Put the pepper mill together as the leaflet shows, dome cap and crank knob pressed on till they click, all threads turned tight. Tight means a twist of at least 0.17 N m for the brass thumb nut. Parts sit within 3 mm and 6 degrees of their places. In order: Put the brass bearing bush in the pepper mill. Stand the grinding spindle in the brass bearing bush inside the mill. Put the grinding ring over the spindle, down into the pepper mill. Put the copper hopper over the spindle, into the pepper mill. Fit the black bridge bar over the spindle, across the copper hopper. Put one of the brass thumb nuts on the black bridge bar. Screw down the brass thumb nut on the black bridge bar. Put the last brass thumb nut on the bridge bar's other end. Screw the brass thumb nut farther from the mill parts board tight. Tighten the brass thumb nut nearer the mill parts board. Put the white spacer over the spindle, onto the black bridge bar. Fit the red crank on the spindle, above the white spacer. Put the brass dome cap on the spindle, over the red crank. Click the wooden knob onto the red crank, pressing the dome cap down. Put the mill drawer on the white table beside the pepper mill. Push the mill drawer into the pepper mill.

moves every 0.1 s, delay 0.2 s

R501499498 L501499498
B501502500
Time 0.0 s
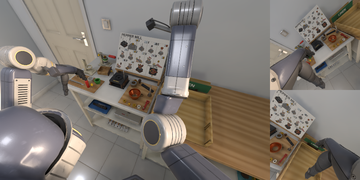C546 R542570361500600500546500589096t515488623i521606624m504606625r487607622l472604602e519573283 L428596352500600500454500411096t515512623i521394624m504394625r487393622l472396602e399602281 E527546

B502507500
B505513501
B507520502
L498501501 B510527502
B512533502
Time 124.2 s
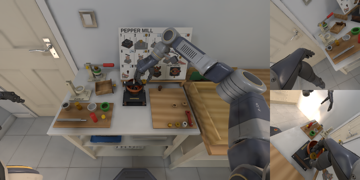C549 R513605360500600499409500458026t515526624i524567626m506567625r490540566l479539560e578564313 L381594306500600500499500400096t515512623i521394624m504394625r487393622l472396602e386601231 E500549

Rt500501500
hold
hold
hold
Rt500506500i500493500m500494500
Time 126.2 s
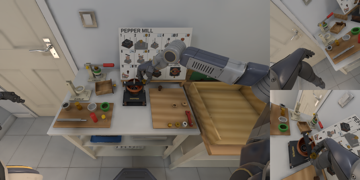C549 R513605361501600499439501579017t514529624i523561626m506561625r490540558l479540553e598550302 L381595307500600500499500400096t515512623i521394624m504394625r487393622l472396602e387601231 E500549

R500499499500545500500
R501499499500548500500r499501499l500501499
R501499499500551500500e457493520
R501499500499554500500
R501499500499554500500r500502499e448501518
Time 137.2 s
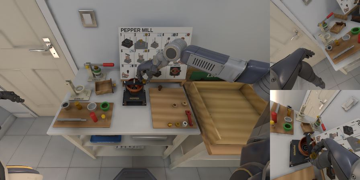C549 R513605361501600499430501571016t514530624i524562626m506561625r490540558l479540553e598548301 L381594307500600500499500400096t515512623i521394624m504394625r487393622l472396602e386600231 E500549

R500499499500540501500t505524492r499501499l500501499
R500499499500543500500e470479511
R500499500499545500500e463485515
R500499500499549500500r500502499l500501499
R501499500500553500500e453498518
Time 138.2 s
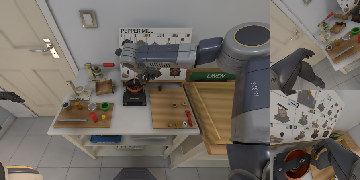C548 R514606361499600501584500555016t513530625i524561626m506561625r490543556l478542551e561536314 L381595307500600500499500400096t515512623i521394624m504394625r487393622l472396602e387601231 E500549

hold
R502499499t507525491m500491496
hold
Rt505518495i498491497m500494497
R501499500499499500500t501505499i499497499m500498499
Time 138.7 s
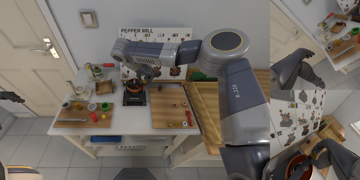C548 R514605360500600501595500532016t514530625i524561626m506561625r490543556l478542551e555538315 L381595307500600500499500400096t515512623i521394624m504394625r487393622l472396602e387601231 E500549

R501499500499493500500t499499500i500501500m500501500
R501500500499476501500t499498500i500502500m500502500e518491496
R501500499499459501500t500497500i500503500m500503500
R501500498500452500500t500497500i500505500m500504500e539487490
R501499498500451500500t501498500m500504500r500500503l500500503
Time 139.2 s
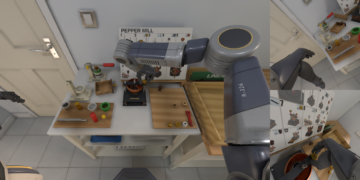C549 R514605361499600500578500562023t513526625i524564626m506564625r490543556l478542551e563535313 L381595307500600500499500400096t515512623i521394624m504394625r487393622l472396602e387601231 E500549

R501500498500451500500t501500500r500499504l500499504e544495486
R500500499500451501500m500501500r500497507l501497506
R500499499499451501500t501501500r500498504l501498503e543507484
R501499499500452501500r500500503l500500502
R501499499500457501500r500500502l500500502e532516487
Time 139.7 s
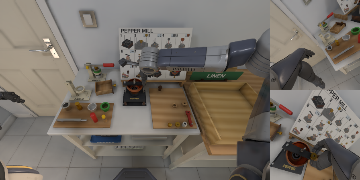C548 R513606361500600499496501600028t514525625i524568626m506568625r490541562l478540557e586533306 L381595307500600500499500400096t515512623i521394624m504394625r487393622l472396602e387601231 E500549

R501500499500461501500r500500502
R500499500500463501500r500500502
R500499500500463500500i500499500r500500502l501500501
R501500500501463500500r500499501e505544504
R501500499501460500500r500499501l501499501e496556507
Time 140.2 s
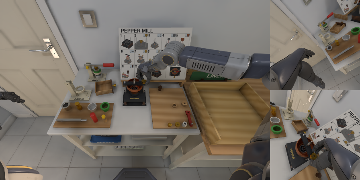C548 R513605361500600499428501570027t515525625i524568626m506568625r490541565l478540559e598547302 L381595307500600500499500400096t515512623i521394624m504394625r487393622l472396602e387601231 E500549

R502500499500456500500t500501499
R501501498500452500500
R500500498501451500500
R500500498501450499500e457498522
R500500498500451499500e451488521
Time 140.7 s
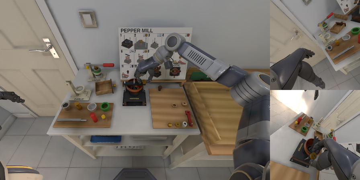C549 R513605360500600499400500493026t515526624i524567626m506568625r490540566l479539560e588566309 L381595306500600500499500400096t515512623i521394624m504394625r487393622l472396602e386601231 E500549

R499500497500465500500
R500499499501485500500
hold
hold
hold
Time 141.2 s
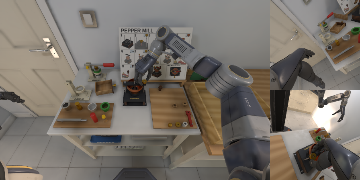C549 R513605360500600500416500445026t515526624i524567626m506567625r490540566l479539560e574563315 L381595306500600500499500400096t515512623i521394624m504394625r487393622l472396602e387601231 E500549

hold
R501500499500501499500t500504500i500493499m500495500
R502500499500502499500
R502499499500503500500t500499500i500494500m500495500
R501499499500505501500i499500500m500495500
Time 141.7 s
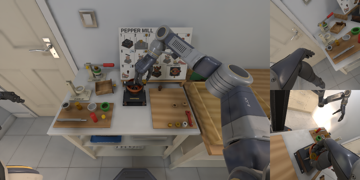C549 R513605360501600500415501447021t515527624i524563625m506564625r490540566l479539560e574562315 L381595306500600500499500400096t515512623i521394624m504394625r487393622l472396602e387601231 E500549

R501500499500509500500m500495500e510500496
R502500499500516500500t500501500i499497499m500499499
R502499500500531500500t501509499i499493499m500497498r500500499l500501499e532501487
R502499500501545500500t502517496i499490497m500493496r500500497l500500497
R502499499501551500500t503523493i498488496m499490496e541496478
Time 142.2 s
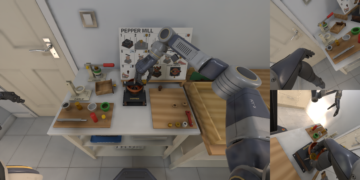C549 R513605360501600499404501473019t514527624i523561626m506560625r490540566l479539559e583563311 L381595306500600500499500400096t515512623i521394624m504394625r487393622l472396602e387601231 E500549

R501499499500551501500i498487495m499489495r500500497l501500497e534481481
R501499499500546501500r500500497e522469485
R501498499500541501500r500500497l501501498
R501498498500539501500r500500497l500500498e503463493
R501499498501538500500
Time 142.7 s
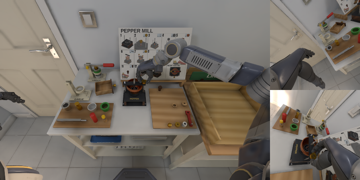C549 R513605361500600499419501558016t514529624i524561625m506560625r490540561l479539555e598552302 L381595306500600500499500400096t515512623i521394624m504394625r487393622l472396602e387601231 E500549

R501499498500537500500m500491496r500501497l500500498e483458501
R500499498500537500500
R500499498500540499500
R500499498500544500500t505520493r499501498l500501499e465483513
R501499498500548500500
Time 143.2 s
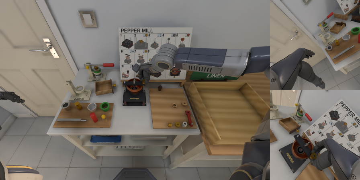C549 R513606361500600499478501597016t513529624i524561625m506560625r490541558l479540553e590534303 L381595306500600500499500400096t515512623i521394624m504394625r487393622l472396602e387601231 E500549

R500499499500551499500e453495518
R500499499500553499500i498487495r500502499l500501499
R500499499500554499500e449508516
R500499499500554499500
R500499499500552500500e456515510
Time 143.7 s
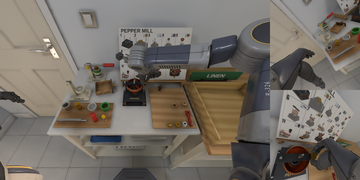C548 R514606361499600500567501574016t514528624i524560625m506559625r490543556l478541551e566532312 L381595307500600500499500400096t515512623i521394624m504394625r487393622l472396602e387601231 E500549

R500499499500535500500
R500499499499514499500t506521493i497488496
hold
R500499499500500500500
hold
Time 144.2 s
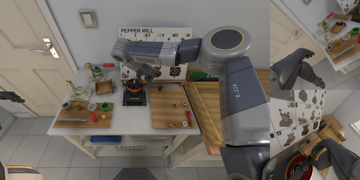C548 R514606360500600500595500531016t514528624i524561625m506559625r490543556l478541551e554537315 L381595307500600500499500400096t515512623i521394624m504394625r487393622l472396602e387601231 E500549

Rt504518495i498489496m500493497
Rt502508499i499495499m500497499
Rt500499500i500501500m500501500
Rt500498500i500502500m500502500
Rt500497500i500503500m500503500
Rt500497500i500504500m500504500
R501499499t500493500i500510500m500511500r500499504l500500502
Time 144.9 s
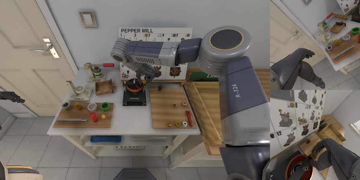C548 R514606361500600500595500531022t514526624i524563626m506562625r490543556l478541551e554537315 L381595307500600500499500400096t515512623i521394624m504394625r487393622l472396602e387601231 E500549

Rt501496500i500508500m500510500l500499503
Rr500498507l501498506
Rm500502500r500500504
Rr500501503l500500503
Rr500500502l500500502e500506502
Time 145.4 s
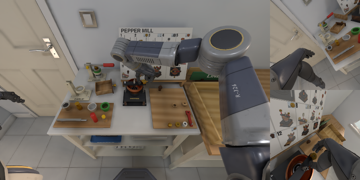C549 R514605361500600500595500531037t515521624i524572626m506573625r490541563l479539557e554537315 L381595306500600500499500400096t515512623i521394624m504394625r487393622l472396602e387601231 E500549

Re502511503
Re503514504
R501494499r500499501l501500501
R501485499
R501482498500499500500r500499501
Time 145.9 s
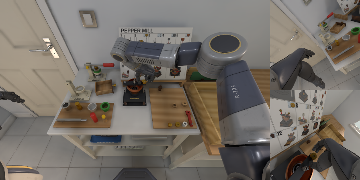C549 R514605360500600500595500531037t515521624i524573626m506573625r490541565l479539559e556541316 L381595306500600500499500400096t515512623i521394624m504394625r487393622l472396602e387601231 E500549

R502486498500497500500e502490497
R504493496500493500500e507489496
R506497493500488500500e515492496
R509500490500484500500e522492495
R513502487500482501500e527493494
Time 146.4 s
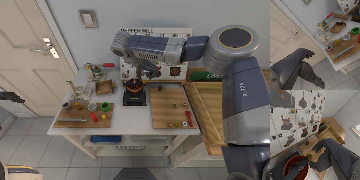C549 R515599359500600500591500541037t515521624i524573626m506573625r490540566l479539559e560535314 L381595306500600500499500400096t515512623i521394624m504394625r487393622l472396602e387601231 E500549

R515504484500482500500e532499494
R516506482500482500500
R517508481500482500500
R518508481500482500500
R518509480500482500500
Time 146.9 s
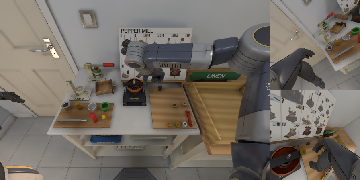C549 R522602351500600500571500570037t515521624i524573626m506573625r490540566l479539559e576534310 L381595307500600500499500400096t515512623i521394624m504394625r487393622l472396602e387601231 E500549

R519510480500482500500
R519511479500481501500e537512483
R519511479500481501500e539519481
R520512479500482500500e539524479
R520512479500482500500e538520474
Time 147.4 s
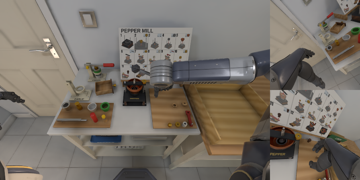C548 R532608340499600500542500591037t515521624i524573626m506573625r490540566l479539559e596538300 L381595307500600500499500400096t515512623i521394624m504394625r487393622l472396602e387601231 E500549

R519512479500482500500
R519513479500482500500e535517465
R519513480500482500500e534523461
R519513480500482500500
R518513480500482500500
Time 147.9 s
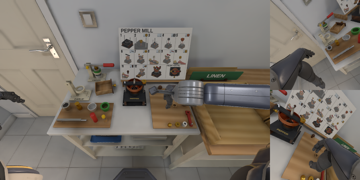C548 R542615329500600500509500600037t515521624i524573626m506573625r490540566l479539559e615548283 L381595307500600500499500400096t515512623i521394624m504394625r487393622l472396602e387601231 E500549

R518514480500482500500
R517514480500481500500
R517514481500481500500
R516513483500482500500e505483463
R514513484500482500500
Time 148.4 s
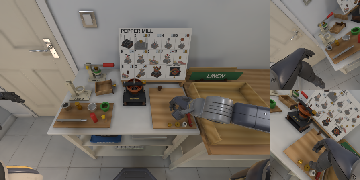C548 R551623319500600499473500596037t515521624i524573626m506573625r490540566l479539559e626549257 L381595307500600500499500400096t515512623i521394624m504394625r487393622l472396602e387601231 E500549

R512513487500482500500e497478483
R509512490500483500500e497483491
R506509494500487500500e497489498
R503507497500493500500e498495503
R501505499500496500500e499497505
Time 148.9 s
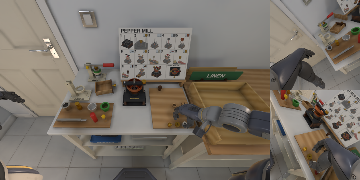C548 R557629313500600499445501584037t515521624i524573626m506573625r490540566l479539559e625539248 L381595307500600500499500400096t515512623i521394624m504394625r487393622l472396602e386601232 E500549

R500502499
hold
hold
R498509502
R495517505
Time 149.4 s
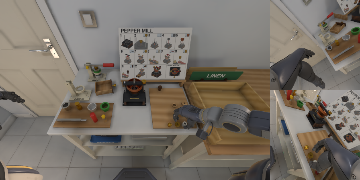C548 R557631312500600499442501582037t515521624i524573626m506573625r490540566l479539559e624539250 L381595307500600500499500400096t515512623i521394624m504394625r487393622l472396602e386601232 E500549

R496517504
R500513501
R500508499
hold
hold
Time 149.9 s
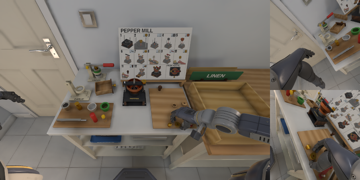C548 R556638314500600499442501582037t515521624i523572626m506573625r490540566l479539559e626550251 L381595307500600500499500400096t515512623i521394624m504394625r487393622l472396602e386601231 E500549

hold
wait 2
Rt500504500i500495500m500495500
hold
R501500499t500504500i500494500m500495500
Rt500504500i500494500m500495500
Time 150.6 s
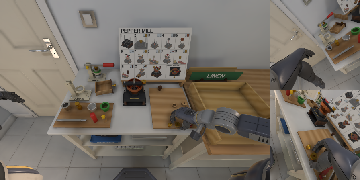C548 R556638314500600499442501582031t515524624i524569626m506569625r490540566l479539559e627551251 L381595307500600500499500400096t515512623i521394624m504394625r487393622l472396602e386601232 E500549

Ri500494500m500495500
Rt500503500i500493499m500495500
Rt500504500i500493499m500495500
Rt500499500i500499500m500495500
Rm500498500
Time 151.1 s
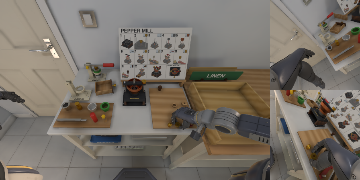C548 R556638314500600499442501582020t515527624i524562626m506562625r490540566l479539559e627550251 L381595307500600500499500400096t515512623i521394624m504394625r487393622l472396602e386601231 E500549

Rt500506499i499497499m500499499
Rt501512497i499494498m500498498r500500497l500500498
hold
Rt501510498m500496499r500500497l501500497e501506497
Rr500500497e502516491
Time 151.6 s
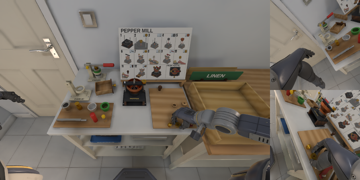C548 R556638314500600499442501582018t515528624i524561626m506561625r490540563l479539558e627550251 L381595307500600500499500400096t515512623i521394624m504394625r487393622l472396602e386601232 E500549

Ri499494498r500500497l501500498e502526486
Rt501511497m500496498r500500497l500500498e501530484
Rt501512497i499493498r500500497l500500498e500532483
Rl500500498e497534484
R500497499m499495498r500501498l500501498e497526487
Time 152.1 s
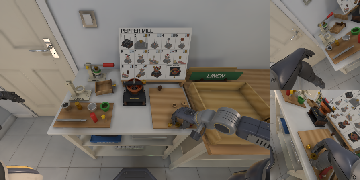C548 R556639314500600499442501582018t515528624i524561625m507561625r490540559l479540554e627564244 L381595307500600500499500400096t515512623i521394624m504394625r487393622l472396602e386601232 E500549

R500490499t501513497e498509494
R500486500500499499500l500501499
R498488500500496499500i498492498r499501499l500501499
R494489503500491500500
R489485507500487501500r500501499l500501499
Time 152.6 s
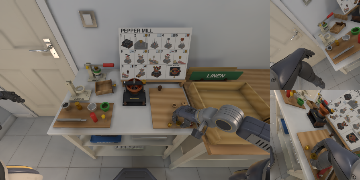C548 R556634314501600499440501580018t515528624i524561626m506561625r490541557l478541552e627568241 L381595307500600500499500400096t515512623i521394624m504394625r487393622l472396602e386601232 E500549

R483481511500485500500r500502499
R479479514500483500500
R475478516500482500500
R473478517500483500500
R472478517500483500500e488494543
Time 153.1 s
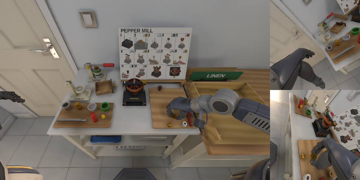C548 R546624321501600499419502559018t515528624i524561626m506561625r490543556l478542551e626561258 L381595307500600500499500400096t515512623i521394624m504394625r487393622l472396602e386601232 E500549

R471477518500483500500
R469477519501483501500
R469478520501483501500
R469479520500483500500e475496542
R469479520500483500500e470494542
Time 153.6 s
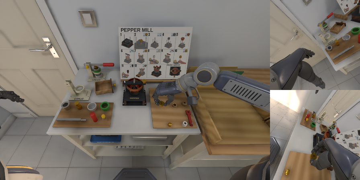C548 R529611332501600500405501530018t515528624i524561626m506561625r490543556l478542551e617559281 L381594307500600500499500400096t515512623i521394624m504394625r487393622l472396602e386600232 E500549

R469480520500483500500e468498539
R470481520501483500500e465498536
R470482520501483500500e462495533 Le500499500
R470483519500483500500e460495530
R470485519500483500500e456496528 Le499499500
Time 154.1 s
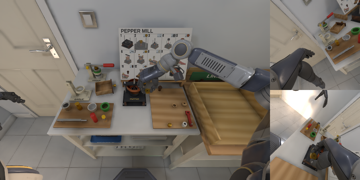C548 R512602344502600500400502497018t515528624i524561626m506561625r490543556l478542551e599558302 L381595307500600500499500400096t515512623i521394624m504394625r487393622l472396602e387601231 E500549

R471486519501483500500e452495526
R472488518501483500500e450495522
R474491517501483500500e449495518
R476495516501483500500e446496515
R479499515500483500500e446496509
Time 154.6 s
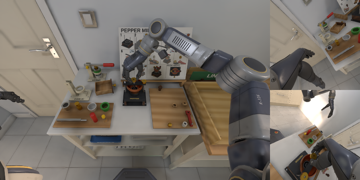C549 R496594355502600501407502464018t515528624i524561626m506561625r490543556l478542551e573554315 L381594306500600500499500400096t515512623i521394624m504394625r487393622l472396602e387600231 E500549

R483505511500484500500
R489510507501486500500
R495514503501490500500
R500514501501495500500
R502512500
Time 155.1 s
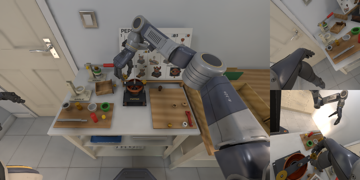C549 R487598360501600501420501440018t515528624i524561626m506561625r490543556l478542551e550555318 L381595306500600500499500400096t515512623i521394624m504394625r487393622l472396602e387601230 E500549

R502506499
R501501498500500500500
hold
hold
hold
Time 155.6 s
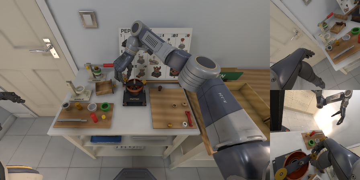C549 R487602361501600501421502438018t515528624i524561626m506561625r490543556l478542551e549557318 L381595306500600500499500400096t515512623i521394624m504394625r487393622l472396602e387601230 E500549

R500501498499500499500
R500503497498500499500
R500505497
R501505499
R501505499
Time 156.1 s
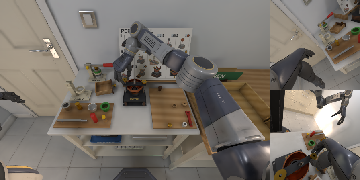C549 R487603360502600499421501438018t515528624i524561626m506561625r490543556l478542551e548558318 L381595306500600500499500400096t515512623i521394624m504394625r487393622l472396602e387601230 E500549

R501504498
R501503498
hold
hold
R501500499501506500500i499492497m500497499
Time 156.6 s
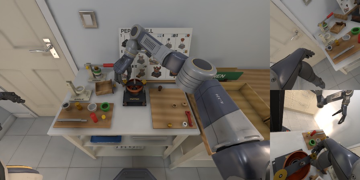C549 R487605360502600499421501438018t515528624i524561626m506560625r490543556l478542551e548559318 L381595306500600500499500400096t515512623i521394624m504394625r487393622l472396602e387601230 E500549

R502499499501514501500t502520494i498489496m500494498
R502499499501527501500t503523492i498487495m500492497e543502499
R502499500501539501500t504524492i498486495m500491496
R501499500500546501500t504521493i498487495m500492497
R501499499500548501500t505523492i497486495m500491496e542487490
